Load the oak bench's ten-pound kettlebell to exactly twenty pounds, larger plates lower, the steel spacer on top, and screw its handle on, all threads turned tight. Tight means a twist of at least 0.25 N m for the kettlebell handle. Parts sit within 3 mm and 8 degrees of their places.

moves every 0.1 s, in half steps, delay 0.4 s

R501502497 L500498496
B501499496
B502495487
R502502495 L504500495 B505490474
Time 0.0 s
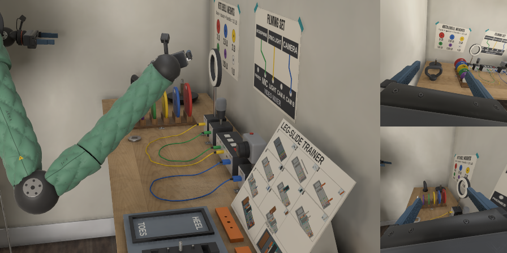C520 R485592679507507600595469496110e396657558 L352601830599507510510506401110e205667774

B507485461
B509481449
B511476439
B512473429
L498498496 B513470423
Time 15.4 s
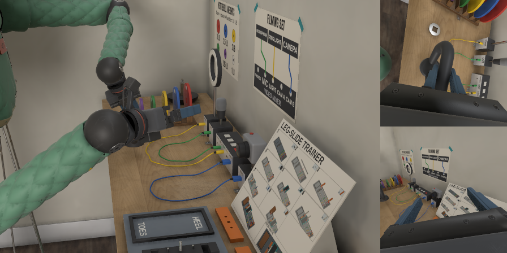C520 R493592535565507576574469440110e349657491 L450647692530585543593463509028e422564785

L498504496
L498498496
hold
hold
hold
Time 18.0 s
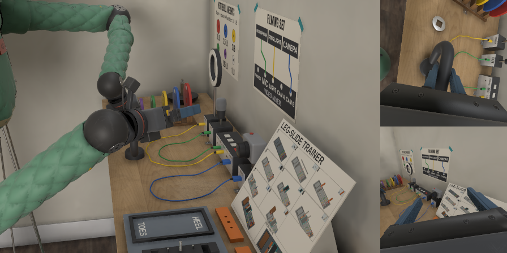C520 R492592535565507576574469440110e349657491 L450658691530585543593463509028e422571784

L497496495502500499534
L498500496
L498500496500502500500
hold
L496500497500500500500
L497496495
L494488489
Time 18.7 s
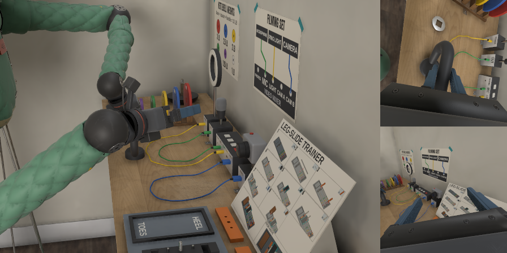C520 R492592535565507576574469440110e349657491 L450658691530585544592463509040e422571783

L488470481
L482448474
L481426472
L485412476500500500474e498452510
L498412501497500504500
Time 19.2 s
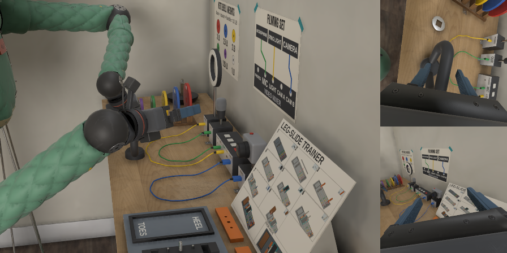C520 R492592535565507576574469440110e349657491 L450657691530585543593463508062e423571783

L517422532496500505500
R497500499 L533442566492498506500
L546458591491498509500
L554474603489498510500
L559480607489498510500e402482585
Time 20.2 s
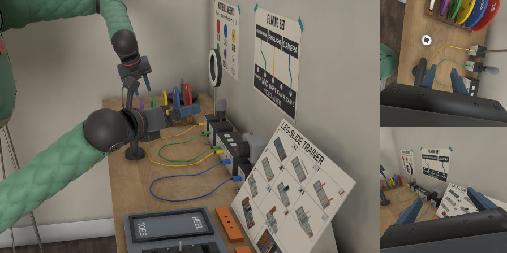C520 R492592535565507576574468440110e349657491 L459629709522591535595472512036e404553803

L558508610489500510500e460508523
L559508607489498510500
L559506609490498507500
L556512606490500507500
L553512605489500508500
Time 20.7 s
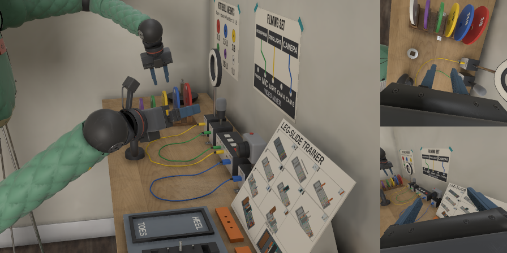C520 R492592535565507576574468440110e348657491 L475628738513596526597482515036e386553816

L549516594489500510500
L542520580493498508500e522522491
L532524560494498505500e527518488
L521522541496500505500e527518486
L512518523497500504500e525520487
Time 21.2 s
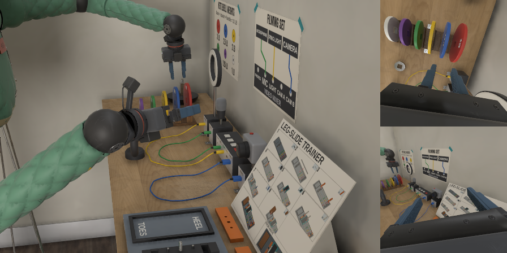C520 R492592535565507576574469440110e348657491 L490631766505598517598493517036e380554820

L505514509498500501500e523522488
L499508503e519522490
hold
hold
hold
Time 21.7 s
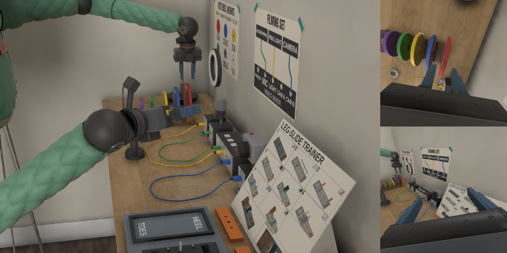C520 R492592535565507576574469440110e349657491 L498637781498599511598500518036e382556819

L498500496
L499508498
L499518498
L498538501
L496554502
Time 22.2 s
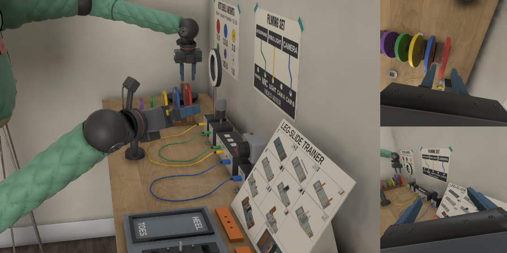C520 R492592535565507576574469440110e348657491 L499638782498599510598500518036e381557819

L496564505
L497560504
L496544502e524530485
L497528499500500500464e522520486
L499510498
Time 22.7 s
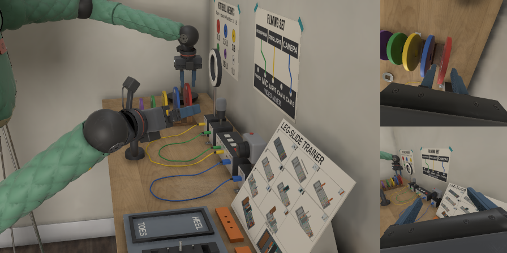C520 R492592535565507576574469440110e348657491 L498647783498599510598500518036e382561818

L498504496
hold
hold
hold
L498496496
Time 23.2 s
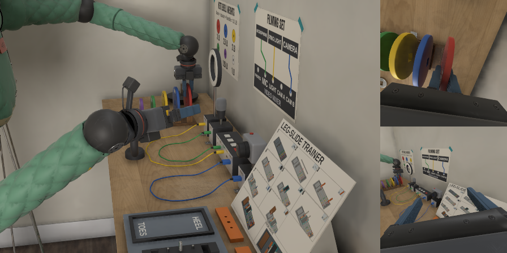C520 R492592535565507576574469440110e348657492 L498656784498599510598500518011e383564818

L498484496
L499468498
L499440503501500497500
L497418511504500491500
L490414532507500474500
L483432558508500460500e426494535
L476460583511498451500e403508540
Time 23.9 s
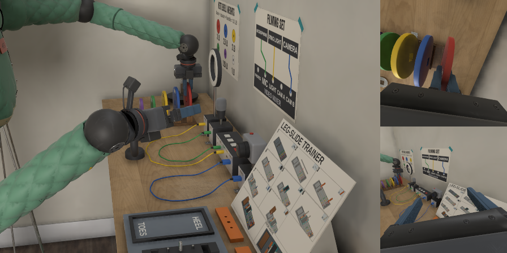C520 R493592535565507576574469440110e348657492 L498654784498599510598500518011e382564818

L478478591511498447500e399518535
L480490594511500444500e400522530
L479492597512500442500e404524523
L477498594515498442500
L476498592513498443500
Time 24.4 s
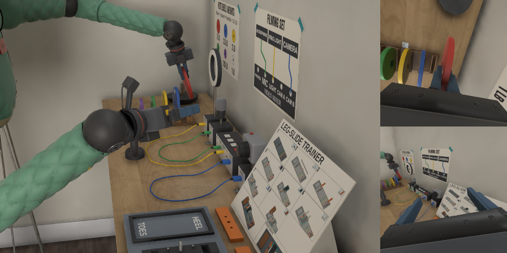C520 R492592535565507576574468440110e348657491 L496640797527595516594470518011e364560827

L478504582511500449500
L478504579511500451500
L483506570511500456500
L484508560509500461500
L489508551509500466500
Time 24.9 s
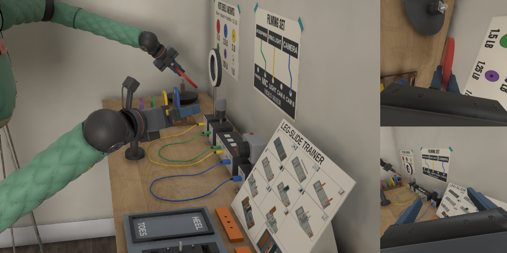C520 R492592535565507576574468440110e348657491 L492640822570568524567427513011e336565834

L489508549507500467500e501552493
L488510547507500467500e507552492
L489508549508500469500
L488508547507498469500
L489508549507498469500
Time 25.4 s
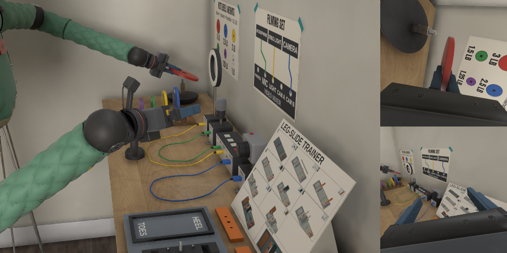C520 R492592535565507576574469440110e349658491 L490643839588539528538408507011e322574834

L490512546508498469500
L491514539507500471500
L493514526504500478500
L496510514
L498506501503498492500
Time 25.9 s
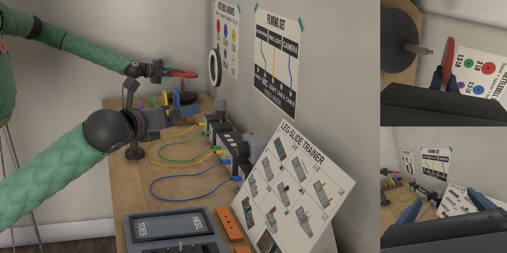C520 R492592535565507576574469440110e349657491 L488647852595514529513401503011e318585832

L498504496
L498502496
L499496498
L498494496
hold
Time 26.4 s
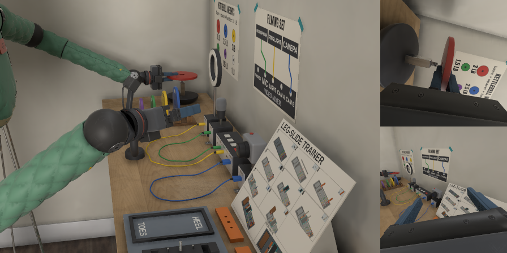C520 R492592535565507576574469440110e349657491 L487653857595502530502400501011e319593830

L500490496503500494500
L500488496503500492500
hold
hold
hold
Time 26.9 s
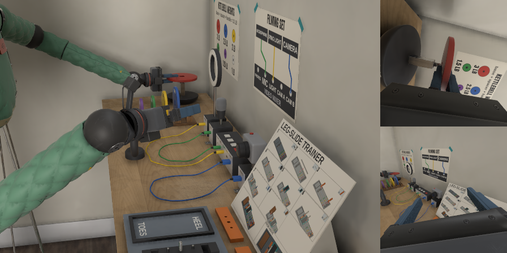C520 R492592535565507576574469440110e349657491 L487654858595502530502400501011e319594830

L498492496
L498494496503500494500
L498498496
L500500496501502493500
L500502496
L498502496502500495500
L497502495
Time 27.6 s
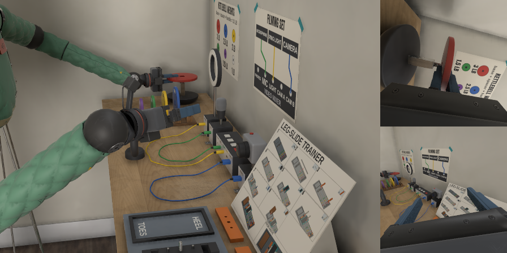C520 R492592535565507576574469440110e349657491 L487654857595500530500400500011e320595830

L498500496
L498500496
L498500496
L498500496
L498500496
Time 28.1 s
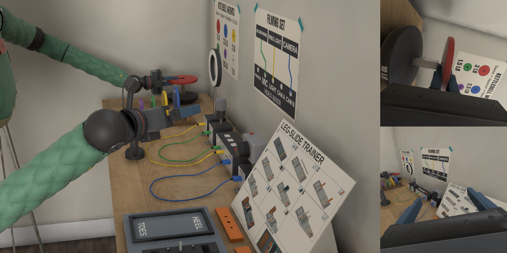C520 R492592535565507576574469440110e349657491 L487657857596499529499400500011e320597829

L498500496
L498500496
L498500496
L498500496
L498502496
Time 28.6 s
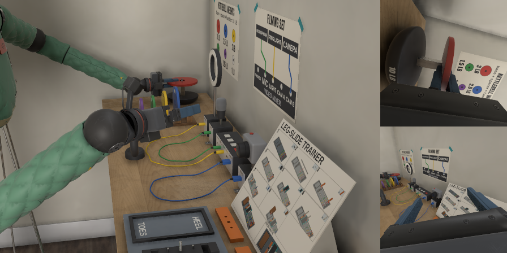C520 R492592535565507576574469440110e349657491 L487660857596499529499400500011e321599829

L498500496
L498498496
L498494496
L498492496
hold
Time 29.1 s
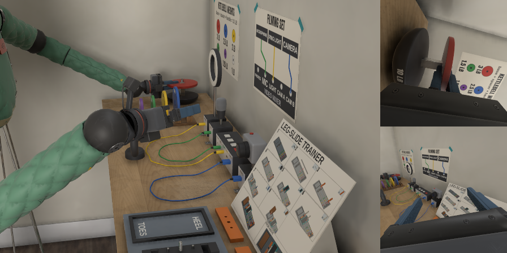C520 R492592535565507576574469440110e349657491 L487662857596499529499400500011e322600828

hold
L498494496500500500540
L498494496500500500540
L498492496501500497540
L497496495502500495534
hold
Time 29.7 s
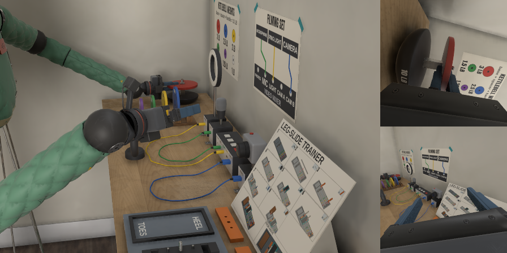C520 R492592535565507576574469440110e348657491 L487664857596499529499400500011e322601828

L498498496
hold
L495494496501500502500
L490494494498500505500
L477494490497498511500
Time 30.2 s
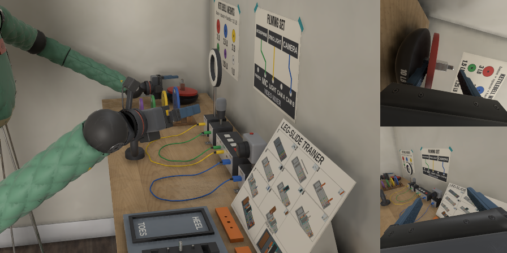C520 R492592535565507576574469440110e349657491 L487664857596500529499400500072e322601828

L463496486495498516500
L447496481493500522500
L435494475492500524500
L437486470493500529500
L447480464493500531500
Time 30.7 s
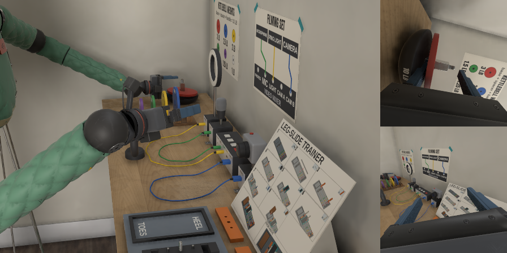C520 R492592535565507576574469440110e349657491 L486664857596504529504400502072e321599829

L461468460496498531465
L481468456499496528500
L498464454501496527500
L503462451501496527500
L509452443502494530500
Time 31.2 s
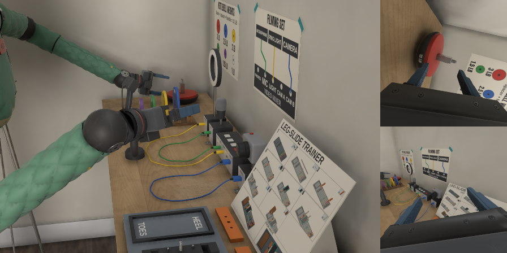C520 R492592535565507576574468440110e349657491 L472662852592527529526404508071e310584832

L514446436505494531500
L520438422506494537500
L521440412506492542500e587492502
L526446398507490544500
L527460393508490545500
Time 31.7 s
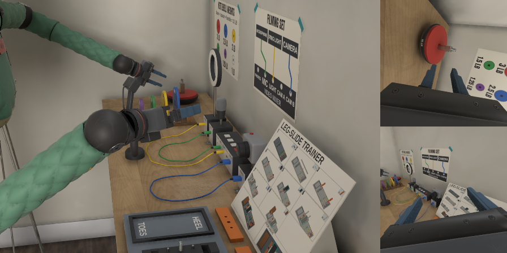C520 R492592535565507576574469440110e349657491 L471653840581548533548413509036e310573834

L530478385508490545500
L532492381508490545500e660512477
L533502379508488545500
L532504379510488545500
L531508378509490543500
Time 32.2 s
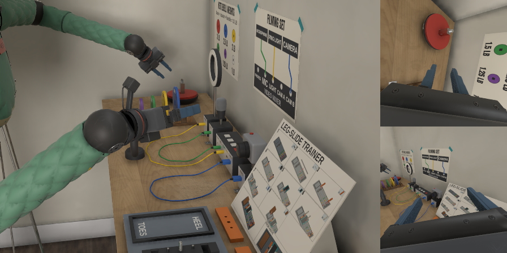C520 R492592535565507576574469440110e349657491 L476639818557570542575434508036e327570834

L529512383507490544500
L524514399508490541500e644514434
L517514421508490537500
L511516444507492530500
L506518463503494523500
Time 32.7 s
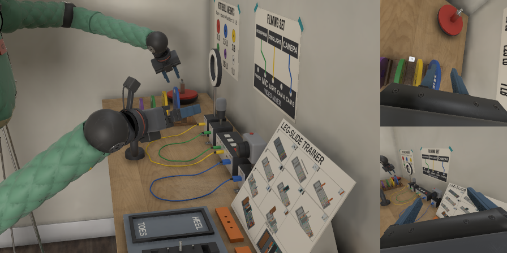C520 R493592535565507576574469440110e349657491 L484639788523582552594467511036e365572825

L501514481502496517500
L498510492501498511500
L498508496
hold
L499500498
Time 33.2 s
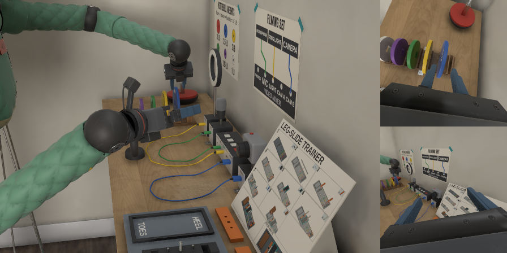C520 R492592535565507576574469440110e349657491 L488644770494582557598495517036e391574812

hold
hold
hold
L498504501
L497512506
L493526517
